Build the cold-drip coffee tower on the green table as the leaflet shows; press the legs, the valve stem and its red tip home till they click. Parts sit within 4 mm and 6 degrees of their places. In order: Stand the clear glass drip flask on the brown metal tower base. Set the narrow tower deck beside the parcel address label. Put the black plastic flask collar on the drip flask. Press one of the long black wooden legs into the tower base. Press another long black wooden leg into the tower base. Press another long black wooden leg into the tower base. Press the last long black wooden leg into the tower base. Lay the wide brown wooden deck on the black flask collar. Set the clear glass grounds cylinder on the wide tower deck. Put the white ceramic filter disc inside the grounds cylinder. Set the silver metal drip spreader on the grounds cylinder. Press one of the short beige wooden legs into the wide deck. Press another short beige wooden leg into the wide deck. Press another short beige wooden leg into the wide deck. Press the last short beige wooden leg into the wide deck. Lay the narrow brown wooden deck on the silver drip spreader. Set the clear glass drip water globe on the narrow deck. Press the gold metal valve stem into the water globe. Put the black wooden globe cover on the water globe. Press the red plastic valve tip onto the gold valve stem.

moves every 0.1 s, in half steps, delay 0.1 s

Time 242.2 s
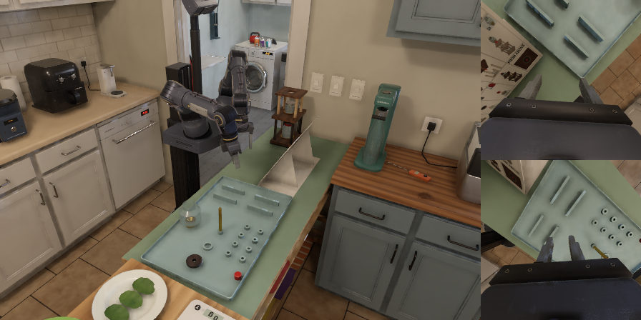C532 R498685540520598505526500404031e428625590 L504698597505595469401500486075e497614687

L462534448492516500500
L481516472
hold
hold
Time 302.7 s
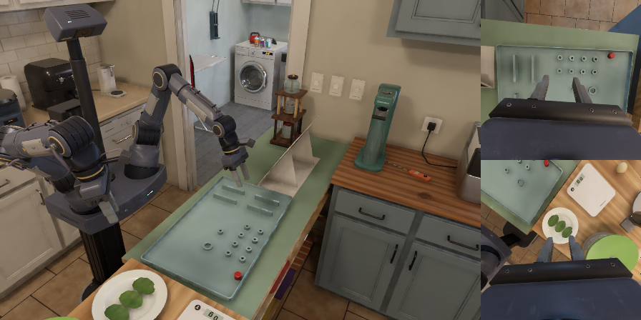C532 R420640403520598505526500403031e348611442 L504685504532593481450500413047e429600563

B500469499
B500477500
B500485500
hold
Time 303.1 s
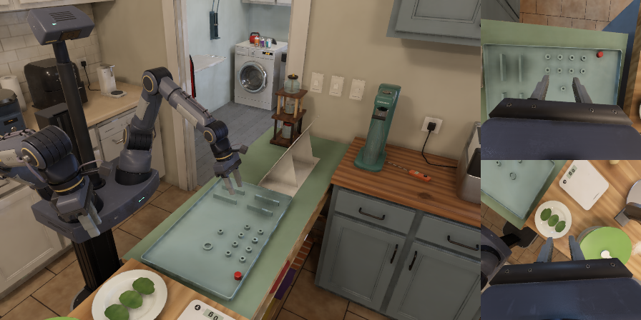C532 R414641394520598505526500403031e341611431 L498685494532593481450500413047e422600551

hold
hold
hold
hold
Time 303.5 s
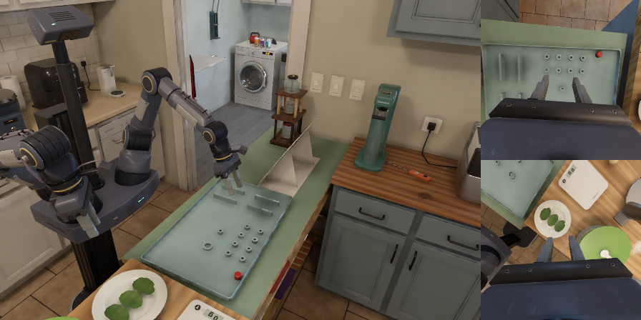C532 R414640393520598505526500403031e340611429 L497685494532593481450500413047e422600550

hold
hold
hold
L499512487
L501528467
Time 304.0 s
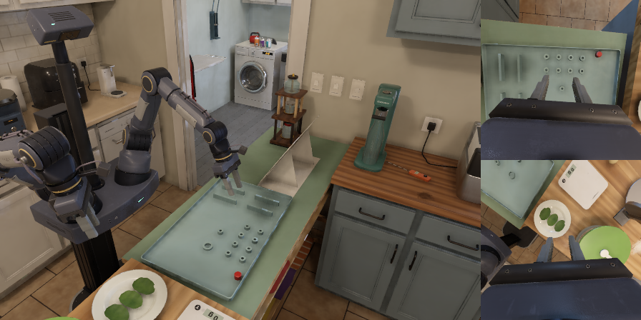C532 R413640392520598505526500403031e340611429 L497685493532593481450500413047e421600550

L503550443
L506564427
L504572418
L504572416
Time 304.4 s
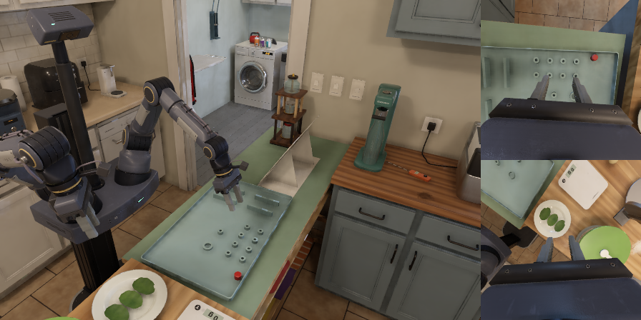C532 R414641392520598505526500403031e340611429 L498696480532593482450500413047e425606540

L504572416
L504574416
L504572416
L506570419
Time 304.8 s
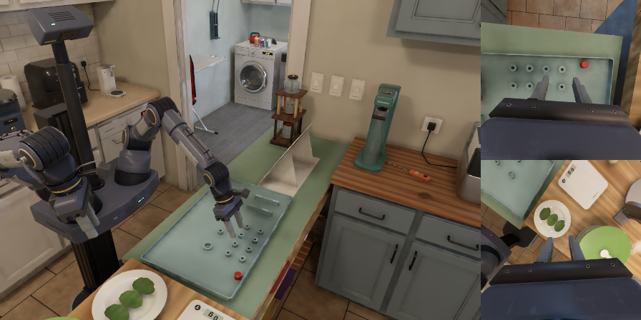C532 R413641392520598505526500403031e340611430 L499711463532593482450500413047e429620524

L504572416
L505568422
L503554437
L504538455
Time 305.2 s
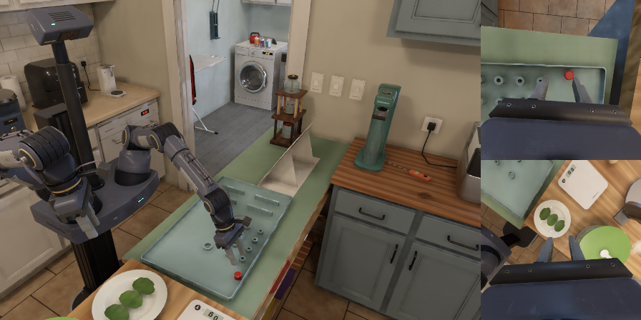C532 R413641392520598505526500403031e340611430 L500725448532593482450500413047e433639512

L502518478498498499500
hold
hold
hold
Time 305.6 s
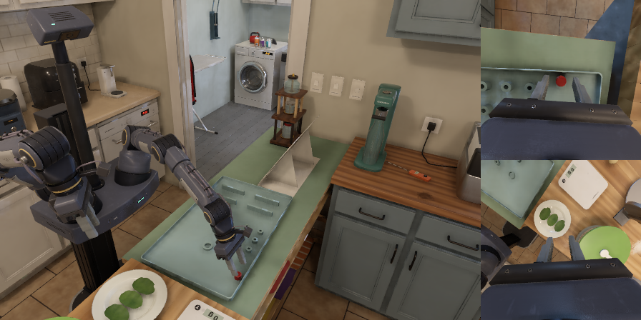C532 R413640392520598505526500403031e340611430 L501730441532593482451500413047e434649508

L499498502
L499502502
L497520503500502500500
L495538503
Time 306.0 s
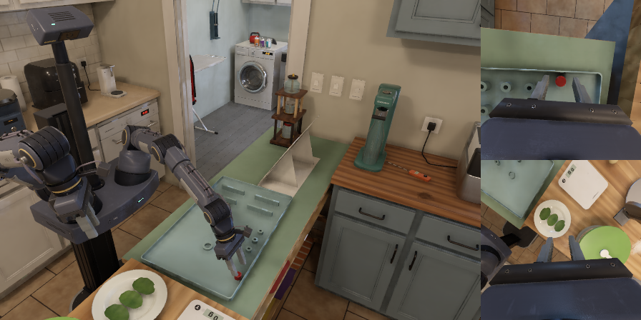C532 R413640392520598505526500403031e340611430 L501731441532593482451500413047e434649508

L495546503
L498536501
L499520504
hold
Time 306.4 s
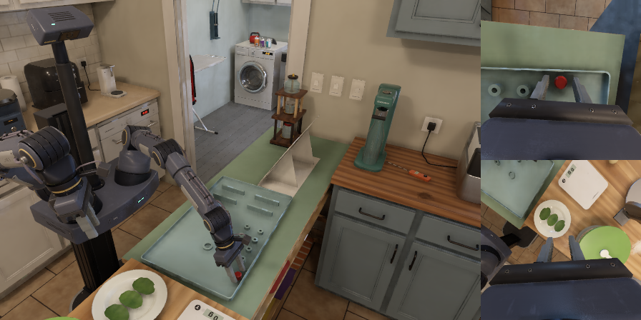C532 R413641392520598505526500403031e340611430 L500739441532593481450500413047e434653507

hold
L499498502500500500460
L499498502500500500460
L499498504500500500460
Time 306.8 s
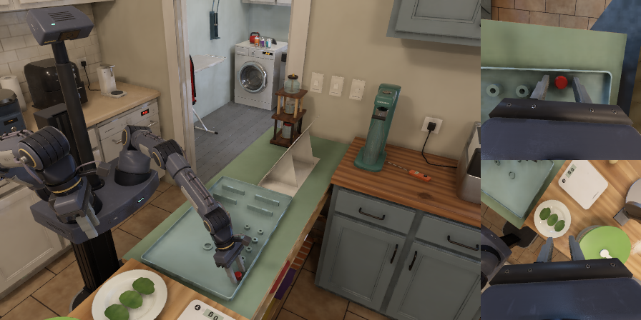C532 R413640392520598505526500403031e340611430 L500740441532593482450500413046e434654507

L499496504500500500460
hold
hold
hold
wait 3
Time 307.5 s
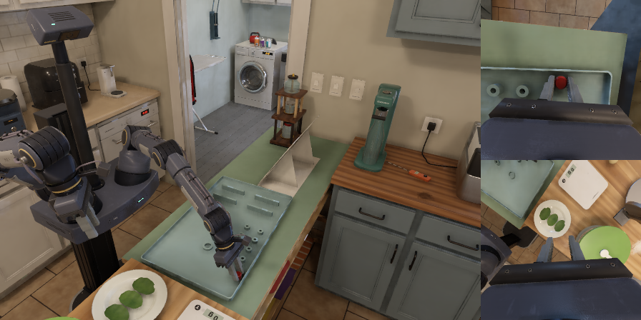C532 R413640392520598505526500403031e340611430 L500739441532593482450500413025e434654507

L499476502
L500452506
L500424521500494500500
L503412542500488500500
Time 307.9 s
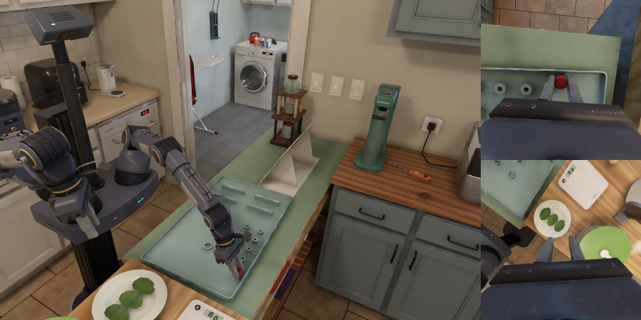C532 R413641392520598505526500403031e340611430 L500733442532593482450500413025e434651508

L506410568500480500500
L509422589500474500500
L510428598500472500500
L510432598500472500500
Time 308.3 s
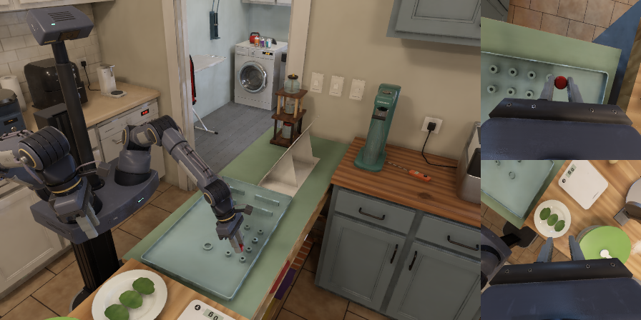C532 R413641392520598505526500403031e340611430 L502718453534593485461500408025e431633514

L510432598502472501500
L510428600502470501500
L510430598500472500500
L510430598500472500500
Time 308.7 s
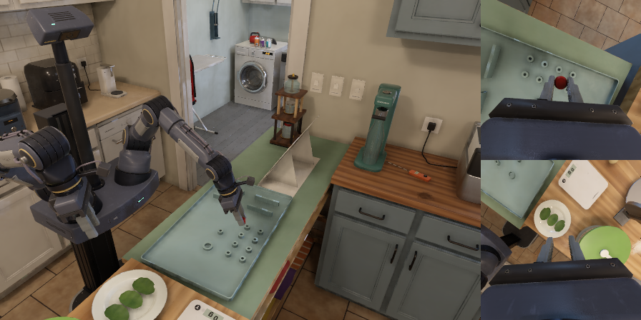C532 R413640392520598505526500403031e340611430 L504702475537593494483500401025e426618523

L510430598500472500500e479458538
L511432596501470502500
L511430596502470501500
L510430598500472500500
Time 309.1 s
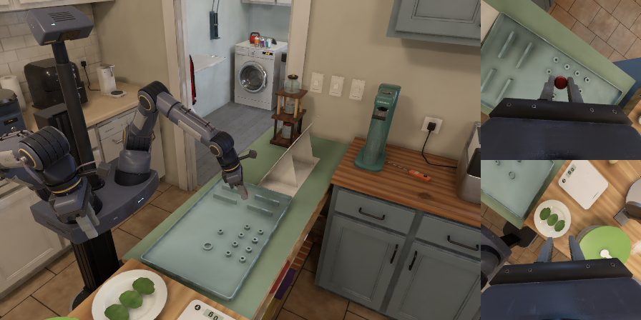C532 R413641392520598505526500403031e340611429 L506690492537593500501500400025e422608532

L508430598500472500500
L510432600500472500500
L510430598500470500500
L510430598500472500500
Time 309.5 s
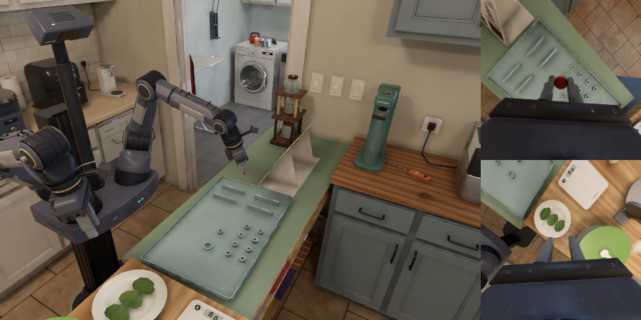C532 R413640393520598505526500403031e340611429 L508676512536593507521499402025e418601542

L508430598502472501500
L508430600502472501500
L508432598500470500500
L510430598500470500500
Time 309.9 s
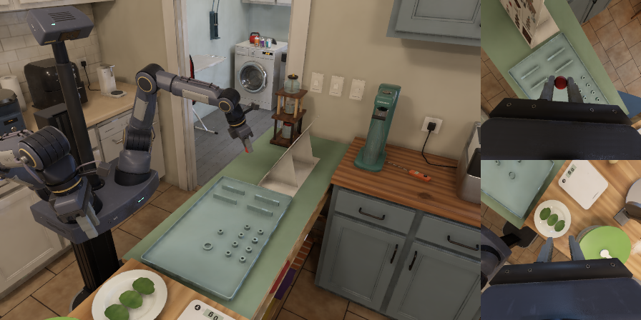C532 R413640393520598505526500403031e340611429 L510660534534593515542500409025e417597550

L510430600500470500500
L508430598500472500500
L508430598500472500500
L506436591500474500500
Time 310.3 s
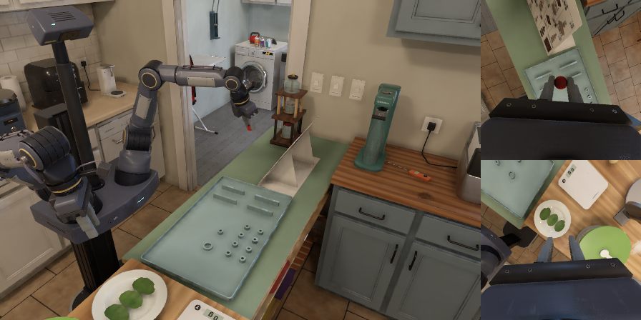C532 R414640393520598505526500403031e340611429 L512647551530593521558499418025e417596557

L506446576500478500500
L503460557502484501500
L500478531502492501500
hold
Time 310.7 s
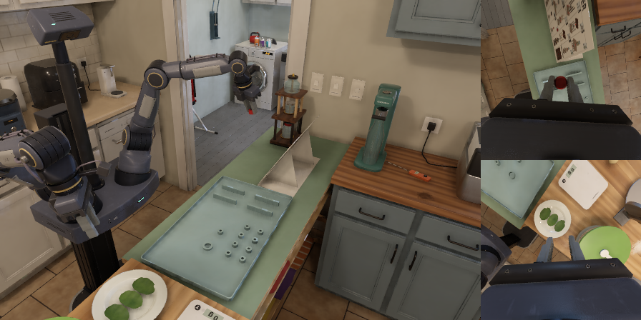C532 R414640393520598505526500403031e340611429 L513636567526593526571500429025e421597561

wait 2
L499500502
hold
B500504500
B500511500
